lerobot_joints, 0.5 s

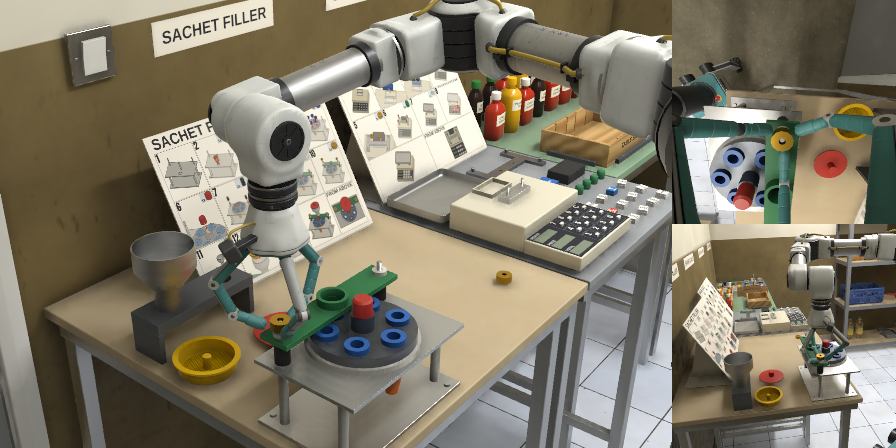R joints 93 50 -101 99 -90 81 -76, 503 -200 136, 0 0 -100, 56 -83 0, 33, tips 0 -23 167, 19 12 167, -20 12 168. Torso joints 432. Base. Camera 262 724 776, 16 -88 -44, -98 -17 -1
{"j1.pos": 93.2, "j2.pos": 50.4, "j3.pos": -101.4, "j4.pos": 98.7, "j5.pos": -89.8, "j6.pos": 80.9, "j7.pos": -75.9, "grip.pos": 19, "thumb_x.pos": 0.0, "thumb_y.pos": -23.2, "thumb_z.pos": 167.2, "index_x.pos": 19.3, "index_y.pos": 11.6, "index_z.pos": 166.9, "middle_x.pos": -19.5, "middle_y.pos": 11.7, "middle_z.pos": 167.7, "t1.pos": 431.5, "forward.pos": 0.0, "left.pos": 0.0, "turn_left.pos": 0.0}

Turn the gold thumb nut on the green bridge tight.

{"j1.pos": 92.8, "j2.pos": 50.5, "j3.pos": -100.8, "j4.pos": 99.0, "j5.pos": -90.3, "j6.pos": 81.1, "j7.pos": -151.4, "grip.pos": 14, "thumb_x.pos": 0.0, "thumb_y.pos": -18.2, "thumb_z.pos": 168.2, "index_x.pos": 15.4, "index_y.pos": 8.6, "index_z.pos": 167.9, "middle_x.pos": -15.5, "middle_y.pos": 8.7, "middle_z.pos": 167.7, "t1.pos": 431.7, "forward.pos": 0.1, "left.pos": -0.1, "turn_left.pos": 0.0}
